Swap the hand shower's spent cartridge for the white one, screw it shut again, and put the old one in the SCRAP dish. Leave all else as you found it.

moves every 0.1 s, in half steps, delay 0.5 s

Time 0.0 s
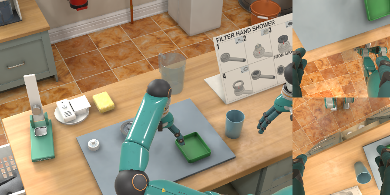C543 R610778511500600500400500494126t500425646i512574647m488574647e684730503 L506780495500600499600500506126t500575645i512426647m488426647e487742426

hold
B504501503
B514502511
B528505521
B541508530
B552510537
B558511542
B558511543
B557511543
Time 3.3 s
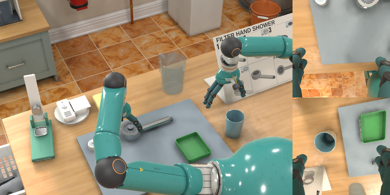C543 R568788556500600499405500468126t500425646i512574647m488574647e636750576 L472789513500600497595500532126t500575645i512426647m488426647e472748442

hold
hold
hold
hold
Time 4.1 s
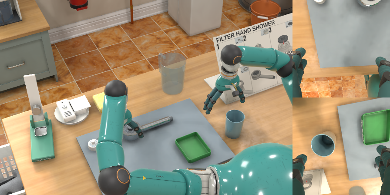C543 R568793555500600500405500468126t500425646i512574647m488574647e629769581 L472795512500600499595500532126t500575645i512426647m488426647e474756441

hold
R485502504500492500500t500507500i500494500m500494500e495492495 L502502514500510500500t500493500i500507500m500507500
R471504511500482500500t500512500i500488500m500488500e489482491 L504506531500520500500t500488500i500512500m500512500e480510532
R460506515500474500500t500511500i500489500m500489500e483480488 L503508543500530500500t500488500i500512500m500512500e479510542
R456508515500468500500t500509499i500490499m500490499e482480486 L505508547500536500500t500490500i500509500m500509500e472522551
R456510515500466500500t500507500i500489500m500489500e480480486 L507510547500540500500t500499501i500502501m500502501e476520550
R452508517500462502500t500506500i500489500m500489500e478478483 L507512547502544500500t500487503i500511502m500511502e506482537
R450510516500456502500t500506500i500488500m500488500e474480481 L508514551502552500500t500501499i500502499m500502499e533446530
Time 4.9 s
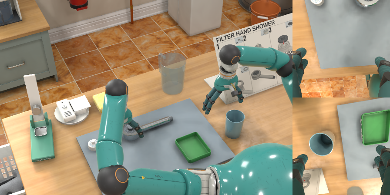C543 R566793555500600500407500464124t500429646i512570647m488570647e628768581 L473795514500600499596500527124t500571646i512430647m488430647e473757442

R450512518502450502500t500506500i500489500m500489500e468480478 L510514555500558500500t500500499i500501499m500501499e538440537
R445514520502444502500t500507500i500489500m500489500e465480476 L507514559502562500500t500501499i500500499m500500499e529458548
R429518526500430502500t500508500i500488500m500488500e447498474 L508522573502576500500t500483500i500512500m500512500
R416524530500416500500t500509500i500488500m500488500e425518469 L510528584502590500500t500500499i500499500m500499500
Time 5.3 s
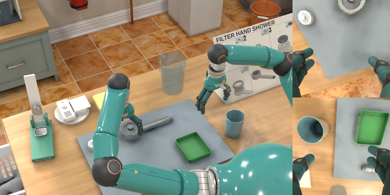C543 R556795559500600500418500443098t500441646i512556647m488556647e624764578 L473797524500600499600500500105t500562646i512440647m488440647e467761452

R412528532502410500500t500509500i500489500m500489500e416528464 L512532586502590500500e509500580
R412530532502412502500t500509500i500495500m500495500e413532456 L511534578502576500500e498520572
R420530527500424502500t500509500i500496500m500496500e417530448 L506534555502554500500e494524552
R429530522500438502500t500511500 L502530534502534498500t500501500e492522531
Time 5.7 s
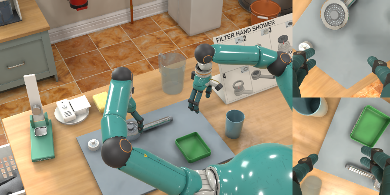C543 R544798563500600500447500415078t500448646i512543647m488543647e617759573 L475800536500600499590500456098t500559646i512444647m488444647e474750461

R442528517502450502500t500504499i500495499m500495499 L502520520502520498500e492516517
R458530515502464502500t500514497i500487497m500487497 L501510508e491512505
R475522509502480502500t500504499i500497499m500497499
R489514505502492500500t500513498i500493499m500493499 L502502498
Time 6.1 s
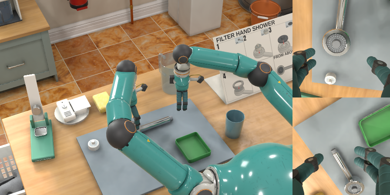C543 R525804570500600500509500400056t500459646i512532647m488532647e599764565 L478807554500600499548499412098t500559645i512443647m488443647e477749478

Rt500497501i500507501m500507501
Ri500506501m500506501 L500500500
hold
hold
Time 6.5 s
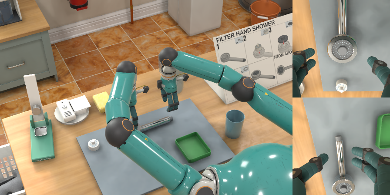C543 R514810574500600499541500409037t500470644i512525645m488525645e584770551 L478811557500600500537500407099t500559646i512443647m488443647e476753483

R500502500t500500501i500500501m500500501 L500502500t500498500
R496512498t500502500i500498500m500498500 L498512496500508500500t500497500i500501500m500501500
R494522497t500511497i500491498m500491498 L497524494500516500500t500490501i500506501m500506501
R494534497t500503499i500497499m500497499 L496534496500524500500t500498500i500501500m500501500
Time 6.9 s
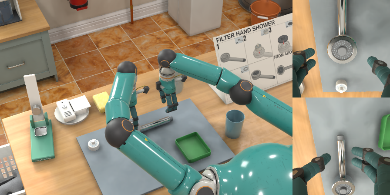C543 R514811574500600500542500409041t500470645i512528646m488528646e581772548 L478811557500600500537500407099t500559646i512443647m488443647e475753483

R496544500t500511497i500491498m500491498 L498542498500528502500t500491501i500507501m500507501
R498552502t500497502i500502501m500502501 L500544500500522502500t500503499i500499499m500499499
R500554500 L500540500500514500500t500497500i500503500m500503500
R500546500 L498530500500508498500t500505499i500498499m500498499
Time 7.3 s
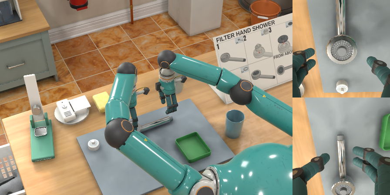C543 R513813574500600500542500409041t500470645i512529647m488529647e581772549 L478813557500600500533500406097t500557646i512443647m488443647e475753482

R500538500 L500520498
R500528500
R500520500 L500502500
R500510500 Li500499500m500499500
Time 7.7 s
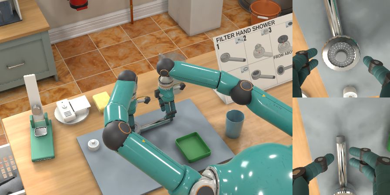C543 R512823574500600500542500409029t500477644i512523645m488523645e583777553 L478822556500600500516500401088t500552646i512447647m488447647e473756482

hold
hold
hold
Rt500505500i500497500m500497500 Lt500495500i500504500m500504500
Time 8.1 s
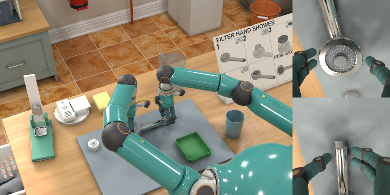C543 R512830574500600500542500409036t500473646i512526646m488526646e585781557 L478825556500600500514500401092t500555645i512446647m488446647e472757482

Ri500496500m500496500 Li500505500m500505500
Rt500505500i500496500m500496500 Lt500495500
Rt500505500i500496500m500496500 Li500505500m500505500
Rt500505500i500496500m500496500 Li500505500m500505500
Rt500505500i500496500m500496500 Lt500499500i500505500m500505500
Rt500500499i500496501m500496501 Lt500498500i500505500m500505500
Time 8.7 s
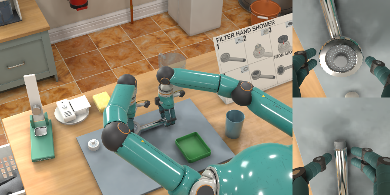C543 R512831574500600500542500409033t500475646i512525646m488525646e585782558 L477825556500600500514500401090t500554645i512447647m488447647e472757482

Rt500501499i500501500m500501500 Lt500496500i500500499m500499500
Rt500514495i500491497m500491497 Lt500494500i500505500m500505500
Rt500527488i500482492m500482492 Lt500479499i500516499m500516499
Rt500533481i500474488m500474488 Lt500467495i500527497m500528497
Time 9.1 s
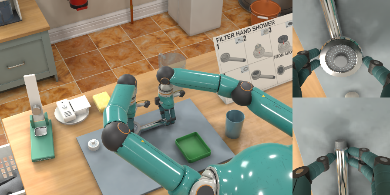C543 R512831574500600500542500409023t500481646i512520646m488520646e585782558 L477825556500600500514500401081t500550645i512452647m488452647e472757482

Rt500531482 Lt500463492i500530495m500530495
Rt500531482i500474488 L500500500500498500500t500461491i500531495m500532495
Rm500474488 L500500500500490500500m500531494
L500500500502480500500
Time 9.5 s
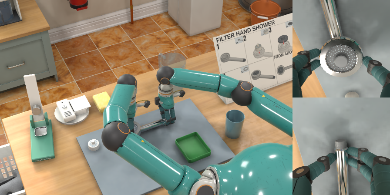C543 R512831574500600500542500409019t500483645i512519646m488519646e585782558 L477825556500600500514500401079t500549645i512453646m488453647e472757483

L498500500502468500500
L498500500500458500500
L500500502500446500500
L500500502500432500500
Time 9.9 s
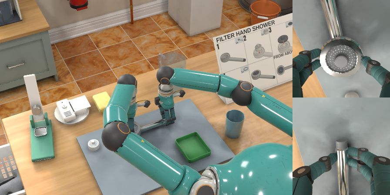C543 R512831574500600500542500409017t500485644i512519646m488519646e585782558 L478825556500600500515500401075t500547645i512455647m488455647e472757483

L500500500500410500500
L500500500500392500500
L500500500500384498500
L500500500500384498500e510488501
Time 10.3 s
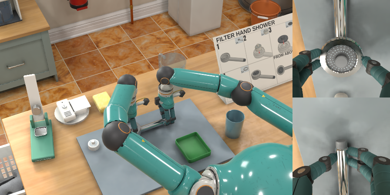C543 R512831574500600500542500409017t500485644i512519646m488519646e585782558 L478825556500600500540500408075t500547645i512455647m488455647e473756482

L500500500500384500500
L500500500500384500500e512488503
L500500500500384498500e504496500
L500500500500388498500
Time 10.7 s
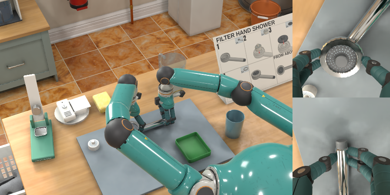C543 R512831574500600500542500409017t500485644i512519646m488519646e585782558 L477825556500600500590500456075t500547645i512455647m488455647e475753483

L500500500500388498500e502498500
L502500502500388500500e494506499
L500500502500390498500
L500500500502390498500e500498498
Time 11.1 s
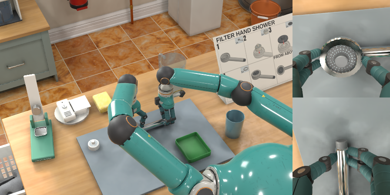C543 R512831574500600500542500409017t500485644i512519646m488519646e585782558 L477825556500600500591500541075t500547645i512455647m488455647e477750483

L500500500502388500500e500500498
Rt500530483 L500500500500388498500e498504500
L500500502500388498500e498502500
L500500502500388500500e496502498
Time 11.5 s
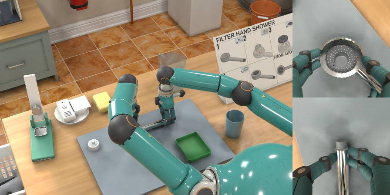C543 R512831574500600500542500409017t500485644i512519646m488519646e585782558 L477825556500600499530501595075t500547645i512455647m488455647e478750484

L500500500502388500500
L500500500502388498500e502498498
R500500500 L500500500500390498500e496506500
L500500500500388500500e498502500
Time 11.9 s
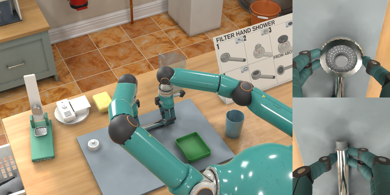C543 R512831574500600500542500409017t500485644i512519646m488518646e585782558 L477825556500600500449500586075t500547645i512455647m488455647e478750484

L500500500500388500500e498502500
L500500500500388500500
L500500500500388498500e512488503
L500500500500388500500
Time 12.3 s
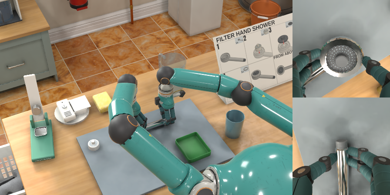C543 R512831574500600500542500409017t500485644i512519646m488518646e585782558 L477825556500600500402500520075t500547645i512455647m488455647e478750483

L500500500500400500500
L500500500500442500500
hold
hold
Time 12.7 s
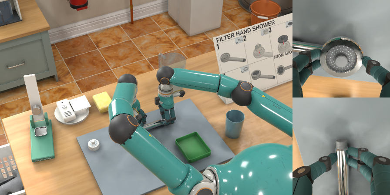C543 R512831574500600500542500409017t500485644i512519646m488518646e585782558 L477825556500600500420500440075t500547645i512455647m488455647e478750484

Lt500465493i500528496m500529496e492506497
L500500500500502500500t500484499i500513499m500513499
L500500500500504500500t500501500i500499500m500499500e488510497
L500500500500512500500t500502500i500498500m500498500e485514494
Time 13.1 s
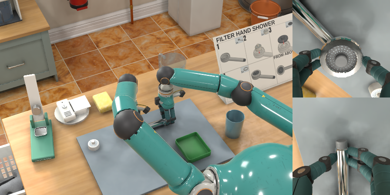C543 R512831574500600500542500409017t500485644i512519646m488518646e585782558 L477825556500600500466500406075t500547645i512455647m488455647e482746485

L500500500500552500500t500503500i500497500m500497500e473528493
L500500500500594500500t500503500i500497500m500497500
L498500500500612500500t500504500i500495500m500495500
L500500500500616502500i500495500e482522496
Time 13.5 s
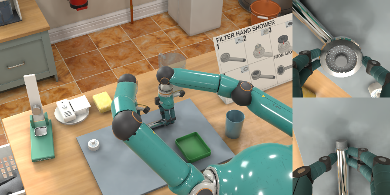C543 R512831574500600500542500409017t500485644i512519646m488518646e585782558 L477825556500600500466500406075t500547645i512455647m488455647e481747484

L500500500500616502500t500502500i500497500
L500500500500616500500
Rt500529484i500473488 L500500500500616500500
L500500500500616502500
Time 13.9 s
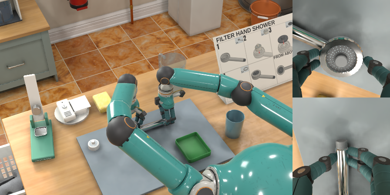C543 R512831574500600500542500409017t500485644i512519646m488518646e585782558 L477825556500600500425500433083t500552645i512451647m488451647e476752483

L500500500500618502500
L500500500500616500500e488516499
L498500500500616500500
L500500500500616502500
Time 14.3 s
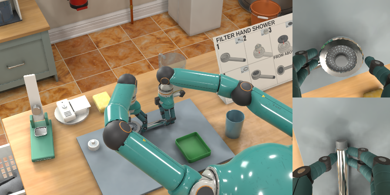C543 R512831574500600500542500409017t500485644i512519646m488518646e585782558 L477825556500600500401500514089t500554645i512448647m488448647e473755483

L500500500500618502500
L500500500500618500500
L500500500500614500500e492514497
L500500500500616500500
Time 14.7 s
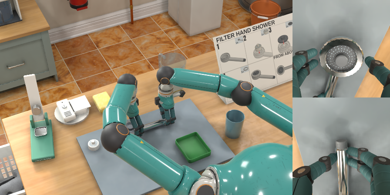C543 R512831574500600500542500409017t500484644i512519646m488518646e585782558 L477825556500600500448500585089t500554645i512448647m488448647e472758482

L500500500500616502500
L500500500502616502500
L500500498500618500500
L500500500500616500500e494510501
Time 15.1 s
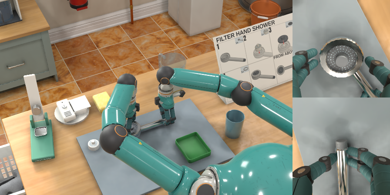C543 R512831574500600500542500409017t500484644i512518646m488518646e585782558 L477825556500600500533500594089t500554645i512448647m488448647e471760482

L500500500500616500500
L500502500500616502500
L500500500500616502500
L500500500500616500500
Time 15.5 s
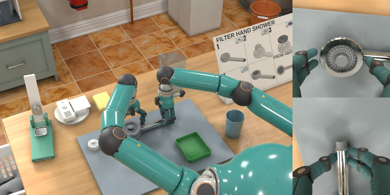C543 R512831574500600500542500409017t500484644i512518646m488518646e585782558 L477825556500600500594500535089t500554645i512448647m488448647e469762482

L500500500500616500500e494512499
L500500500500610502500
L500500500500568502500
L500500500500524500500
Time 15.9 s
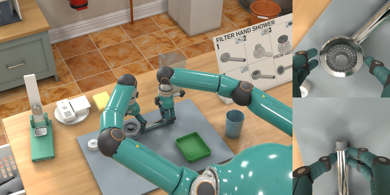C543 R512831574500600500542500409017t500484644i512518646m488518646e585782558 L477825556500600500587500450089t500554645i512448647m488448647e468763482

L500500500
L500500500
Lt500493500i500504500m500504500
L500500500500498500500i500505500m500505500
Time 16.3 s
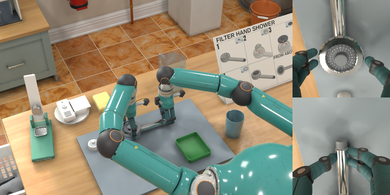C543 R512831574500600500542500409017t500484644i512518646m488518646e585782558 L477825556500600500524500403089t500554645i512448647m488448647e468765482

Li500505500
L500500500500496500500t500502500i500505500m500505500
Lt500503500i500505500m500505500
Rt500529485i500473487m500473487 L500500500500496500500i500499500m500505500
L500500500500486500500t500497500i500502500m500502500
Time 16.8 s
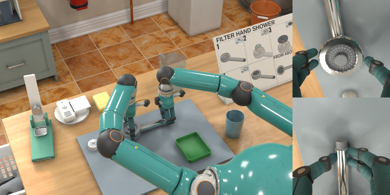C543 R512831574500600500542500409017t500484644i512518646m488518646e585782558 L477825556500600500519500402085t500551645i512449647m488449647e468765482

L500500500500448500500t500489500i500507500m500506500
L500500500500408498500t500482499i500513499m500511499
L500500500500390498500t500482499i500513499m500513499
L500500500500386500500t500481499i500514499m500516499e500500500
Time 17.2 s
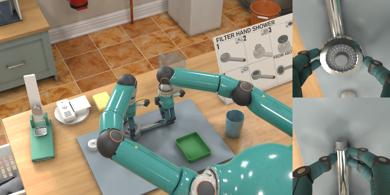C543 R512831574500600500542500409017t500484644i512518646m488518646e585782558 L477825556500600500522500402081t500551645i512453647m488454647e468765482

L500498500500386500500i500514499
L500498500500384498500
L500500500500386498500
L500500500500384500500
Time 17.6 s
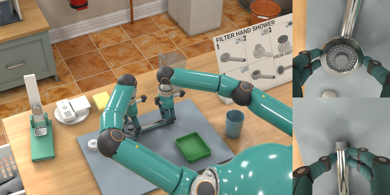C543 R512831574500600500542500409017t500484645i512518646m488518646e585782558 L477825556500600500565500424077t500549645i512455646m488455647e468764482

L500500502500386500500
L500500502500386498500e502496500
L500500500500384498500
L500500500500384500500
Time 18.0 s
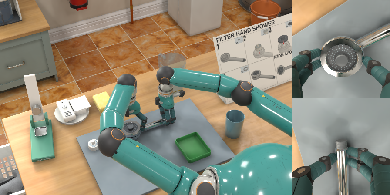C543 R512831574500600500542500409017t500484645i512518646m488518646e585782558 L477825556500600500600500500077t500549645i512455646m488455647e469763482

L500498500500386500500
L500498500500386498500e502496498
L500500500502386498500
L498500500502384500500
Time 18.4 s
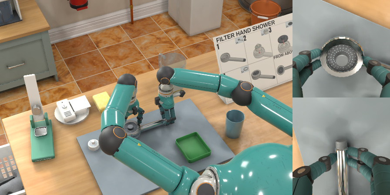C543 R512831574500600500542500409017t500484645i512518646m488518646e585782558 L477825556500600500573500568077t500549645i512455646m488455647e470761482

L498500500500384500500
L498500500500384498500e506492501
L498500500500384498500
L498500500500386500500
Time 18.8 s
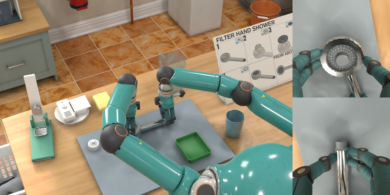C543 R512831574500600500542500409017t500484645i512518646m488518646e585782558 L478825556500600500485500599076t500549645i512455646m488455647e471759482

L500500500500386500500e506490501
L500500500500386500500
L498500498500384500500
L500500498500386500500
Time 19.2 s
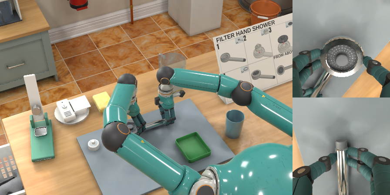C543 R512831574500600500542500409017t500484645i512518646m488518646e585782558 L478825556500600500415500552076t500549645i512455646m488455647e472757482

L500500500500386498500e512486501
L500500500500394498500
L500500500500434500500
L500500500500476500500
